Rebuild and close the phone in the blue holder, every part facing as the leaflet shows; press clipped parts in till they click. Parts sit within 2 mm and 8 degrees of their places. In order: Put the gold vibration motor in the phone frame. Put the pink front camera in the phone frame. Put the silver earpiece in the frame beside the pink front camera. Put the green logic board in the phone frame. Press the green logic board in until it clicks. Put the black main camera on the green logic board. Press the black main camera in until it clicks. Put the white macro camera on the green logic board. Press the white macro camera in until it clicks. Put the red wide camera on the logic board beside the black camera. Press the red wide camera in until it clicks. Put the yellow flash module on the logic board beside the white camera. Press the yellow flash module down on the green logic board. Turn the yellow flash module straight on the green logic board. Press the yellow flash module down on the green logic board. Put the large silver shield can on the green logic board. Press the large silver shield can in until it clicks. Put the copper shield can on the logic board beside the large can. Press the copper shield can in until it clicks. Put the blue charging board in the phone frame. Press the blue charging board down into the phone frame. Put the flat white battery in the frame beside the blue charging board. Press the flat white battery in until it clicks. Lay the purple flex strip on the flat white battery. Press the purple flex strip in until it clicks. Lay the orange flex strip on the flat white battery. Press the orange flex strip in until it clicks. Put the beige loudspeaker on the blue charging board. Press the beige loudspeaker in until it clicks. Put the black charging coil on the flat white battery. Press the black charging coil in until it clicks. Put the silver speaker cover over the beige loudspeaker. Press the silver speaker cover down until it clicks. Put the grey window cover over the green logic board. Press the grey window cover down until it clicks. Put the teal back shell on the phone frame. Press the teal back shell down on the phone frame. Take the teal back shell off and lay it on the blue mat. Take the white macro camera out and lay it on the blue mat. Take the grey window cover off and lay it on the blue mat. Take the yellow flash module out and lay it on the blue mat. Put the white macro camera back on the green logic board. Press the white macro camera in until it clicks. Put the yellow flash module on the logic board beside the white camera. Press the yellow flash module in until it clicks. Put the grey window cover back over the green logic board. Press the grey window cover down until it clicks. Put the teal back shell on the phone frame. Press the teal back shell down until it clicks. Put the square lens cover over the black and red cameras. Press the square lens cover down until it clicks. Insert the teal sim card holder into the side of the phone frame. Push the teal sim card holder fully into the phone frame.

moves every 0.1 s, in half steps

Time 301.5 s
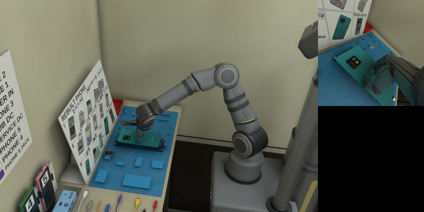C534 R484722510485598490509512599006t515526590i515551592m505537562e561642507

R500502500i498507503
R500502500i498507503
R500500500i498507502
hold
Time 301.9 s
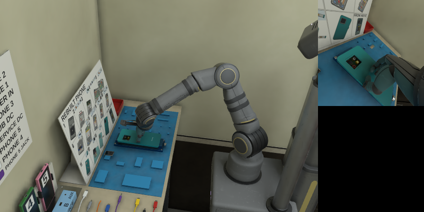C534 R484722510485598490509512599007t515526590i514553593m505537562e561642507

R499500502
R499502502i499504501
R499506502i499503500
R500508500i499502500
R500510500
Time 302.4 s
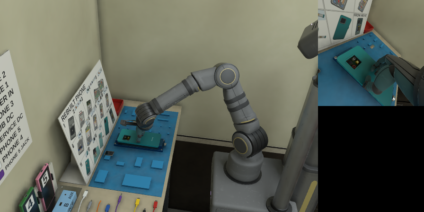C534 R484722510485598489509512599008t515526590i514555592m505537562e561642507

R501510498i499501501
Ri499501501
R499510496i499501501
Ri499500501
hold
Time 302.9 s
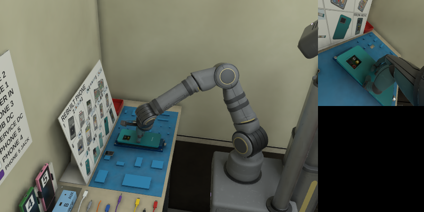C534 R484722510485598490510511599007t515526590i514555591m505537562e561642507

R499508496
Ri500499502
Ri500498502
hold
Ri500498502
Ri500497501
hold
R499504496
R499498497
R500492500
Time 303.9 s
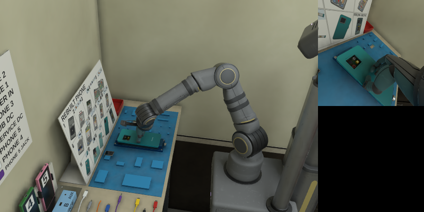C534 R484722510485598490510512599006t515526590i515553592m505537562e561642507

R497486503t499497500i499502501
R489484513496500499500t499495500i499505500
R475484524494502500500i499505499
R457488541489504501500
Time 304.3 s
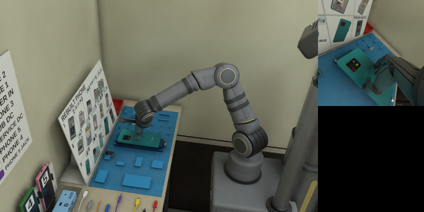C534 R483719511486598488510514599012t514523590i514556593m505537562e561643507

R440494554485504501500i500502499
R438500560485504501500t500499500
R445506553485502499500
R460506538491502501500
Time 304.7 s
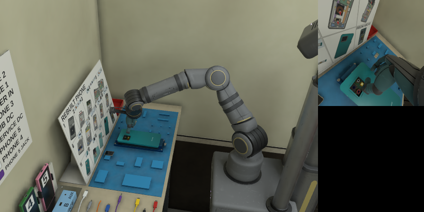C534 R472719521485597479512523597014t514521590i514558592m505537562e555650514

R475508524494502500500
R487506513
R494504506
R497500503499500502500
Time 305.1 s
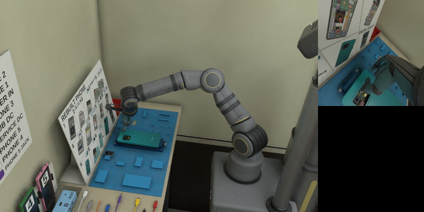C534 R469720524485596477513525596014t514521590i514558592m505537562e552653515

R497500501
hold
hold
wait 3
R500506500502500501500
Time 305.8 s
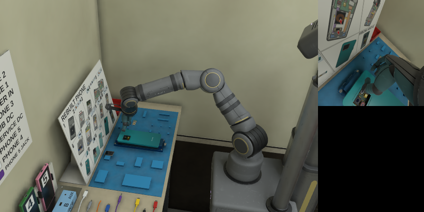C534 R469720524485596476513526596014t514521590i514558592m505537562e552653515

R500510500
R500514500
R499512502
R500510500
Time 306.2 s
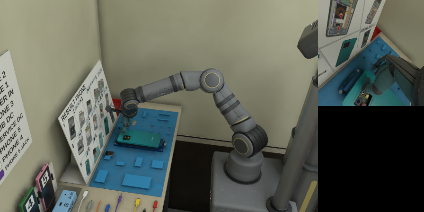C534 R469722524485596477513525596014t514521590i514558592m505537562e552654515

R500508500
R499504497
R499502497
R499500496
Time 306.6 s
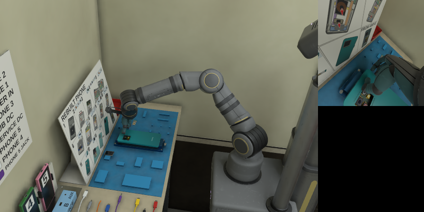C534 R469723524484596477513525596014t514521590i514558592m505537562e551654516

R499500496
R500500494
R499500496
R499500496
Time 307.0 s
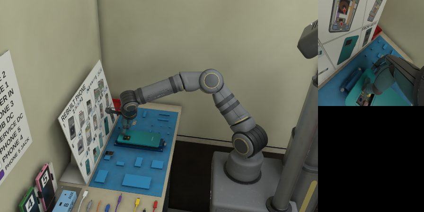C534 R469723523484596477513525596014t514521590i514558592m505537562e551654515

hold
hold
hold
R501500503
R500498506i500498499
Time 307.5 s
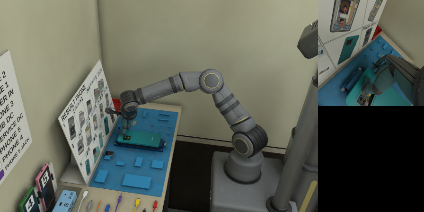C534 R469723523484596477513525596014t514521590i514559592m505537562e551654515

R501498509
R501494509
R502486507i500500501
R503478503502500501500
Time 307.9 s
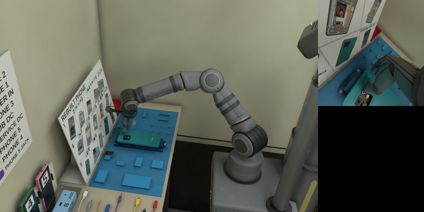C534 R469722524485596477513525596014t514521590i514557591m505537562e552654515

R510474495505500497500i500501500
R524476485511500493500
R542480469519500487500
R557484460525502483500
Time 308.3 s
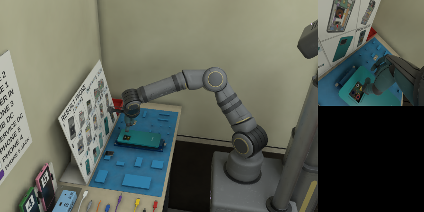C534 R474718521489598485514517598014t514521590i514558591m505537562e553650513

R563488455525502481500
R557492460523502482500
R541496471517500487500
R525500481512500489500
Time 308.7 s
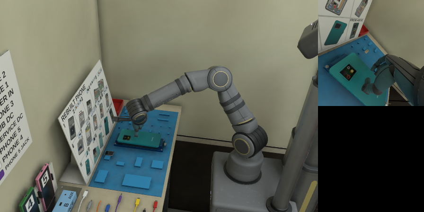C534 R483717515498600498515502599014t514521590i514558591m505537562e556645507

R513500492
R508500494
R504500499501500498500
R503500499
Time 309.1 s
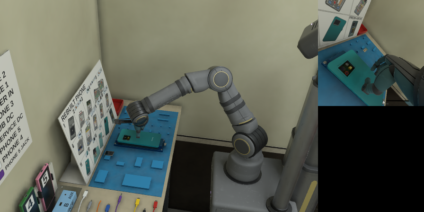C534 R485717514500600500515500599014t514521590i514558591m505537562e556645506

hold
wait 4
Rt500500501i500501502m500500501
Rt500495507i499507509m499501510
Rt500484513i501519513m498512529
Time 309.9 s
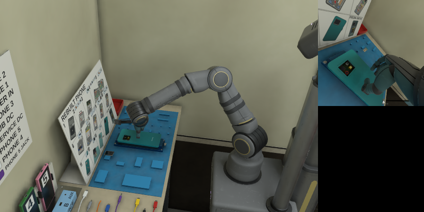C534 R485717514501600500515500599019t514519594i514562597m505536568e555645506

Rt502475513i502525511m498531540
Rt499474506i504521504m499549532
Ri503511500m500539515
Rt498491498i502505499m500524502
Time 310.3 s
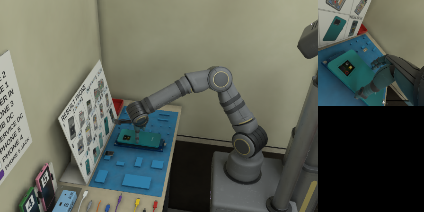C534 R485717514501600500515500599080t514492604i517587605m503581605e555645506

Rm500511499
hold
Rm500504500
hold
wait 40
